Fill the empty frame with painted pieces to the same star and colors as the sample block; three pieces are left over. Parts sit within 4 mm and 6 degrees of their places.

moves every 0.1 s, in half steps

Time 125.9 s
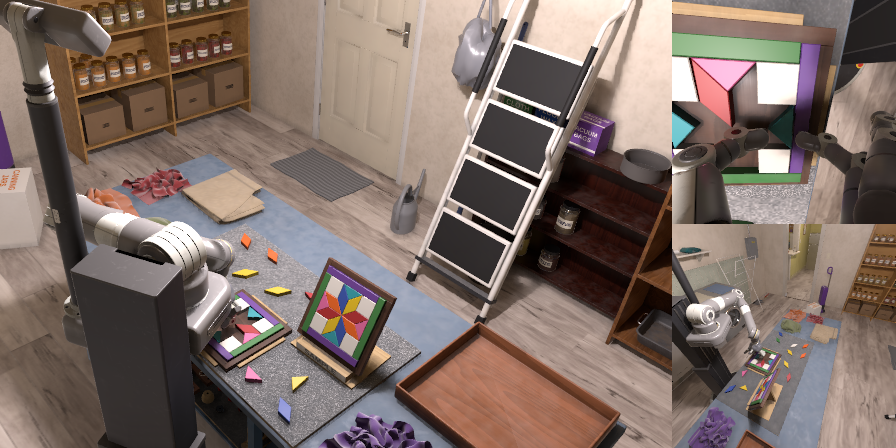C534 R433842604495600496429494430035t500468659i530615665m500526660r470615664e347733592

R473478540499482498500i500508494r500508494e486480480
R452480565497470499500i500506495r500506495e477474471
R436482584500460500500i500504497e480472472
R433486592500456500500i500502498r500502498e484480476
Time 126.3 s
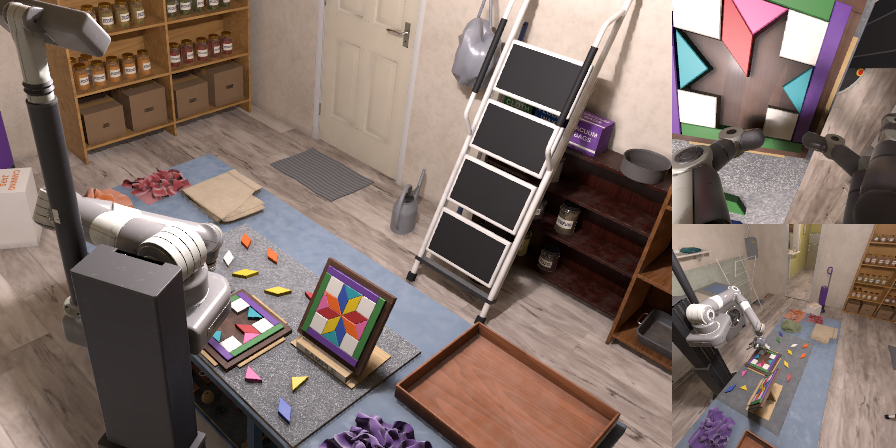C534 R423837618497600495446494416046t500464658i530624658m500533660r470623658e343727587

R433490592500456500500
R431492593500456500500
R431494593500456500500i500503497e499496498
R431498593503456501500
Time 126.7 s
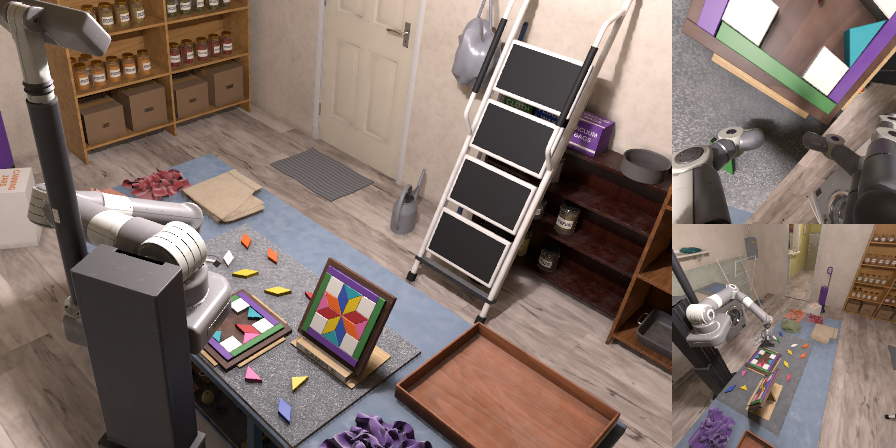C534 R408835639499600493478493403046t500464659i530621660m500533660r470624657e341724585

R432502590503456501500
R433502592503456501500i500505496
R431504593501456502500e515514522
R433510592501456502500i500502498
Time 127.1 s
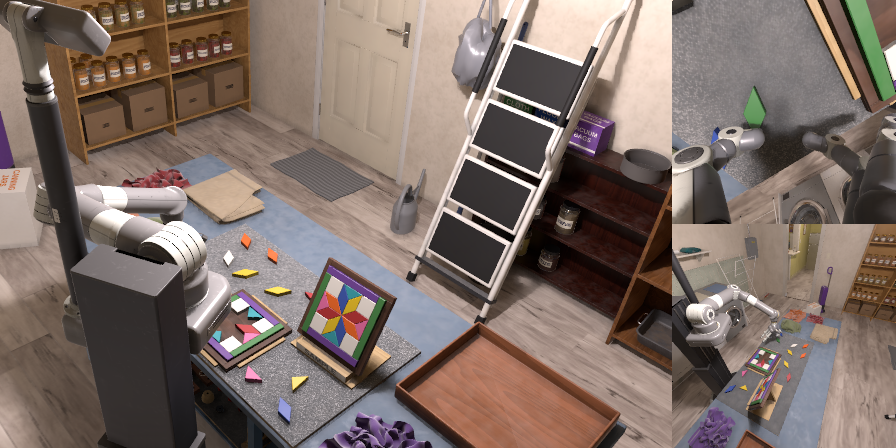C534 R395836657501600493509493401046t500464659i530624658m500533660r470624657e344725589

R432514590503456501500
R436514588503458501500
R442516579503462501500
R459526558503474501500
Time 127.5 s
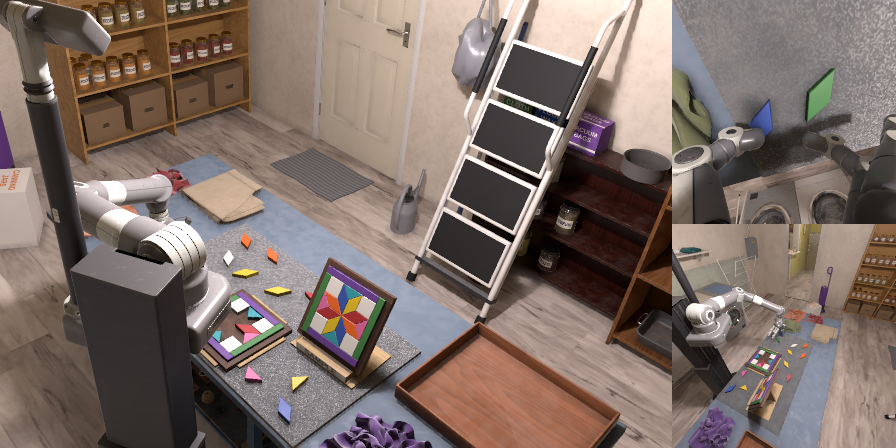C534 R379839679504600493544493411046t500464659i530625657m500533660r470624657e351730597

R476532534503484501500e519532517
R491522513e508522507
R496508502e500506500
Re497500499
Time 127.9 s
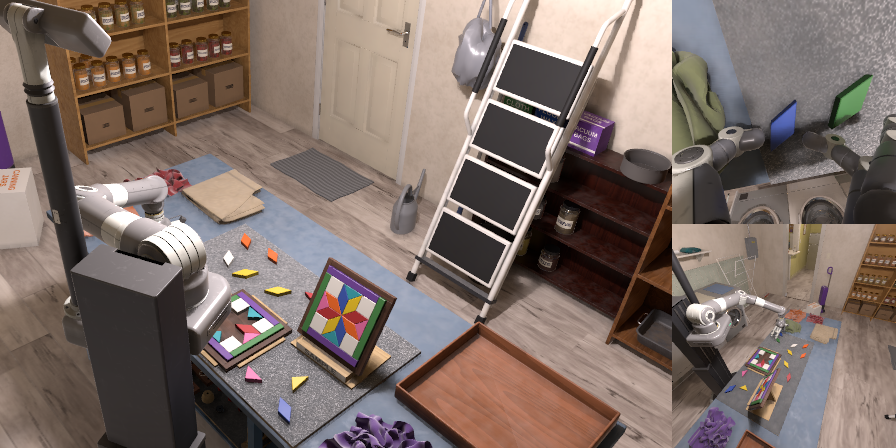C534 R375844684504600494551493414046t500464659i530625657m500533660r470624657e353734600

R502500499501500502500
R502500499
hold
R499502498t500503500m500497500
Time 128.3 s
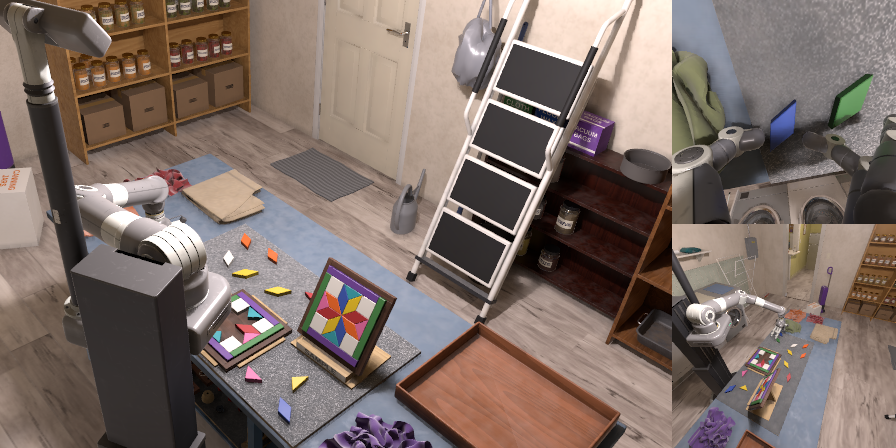C534 R375844684503600495551494414046t500464659i530625657m500533660r470624657e353734600

R499510498t500501500i500498501m500498499r500499501
R500518500i500495504m500498499r500496504
R500520500t500502499i500501499m500499500r500501500
R500518500t500503499i500500501m500498500r500498502
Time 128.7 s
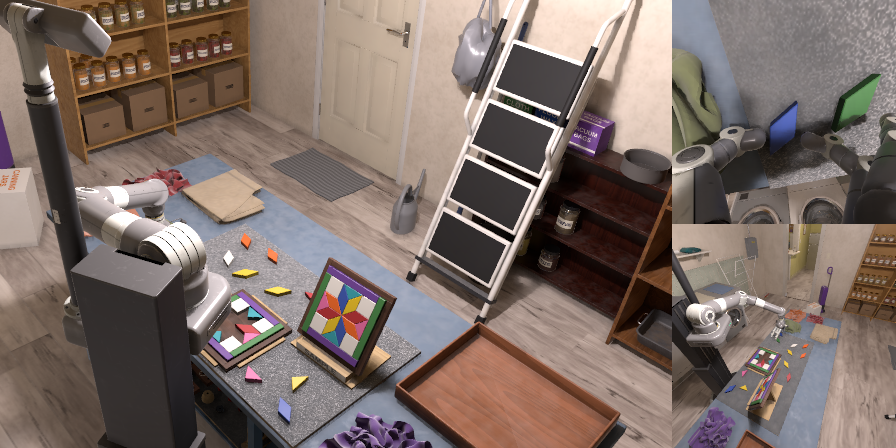C534 R375847684503600494551494414042t500465658i530622659m500531660r470623659e354736600

R500512500t500502499i500503498m500500501r500502498
R500506500m500499500
Rt500501500
hold
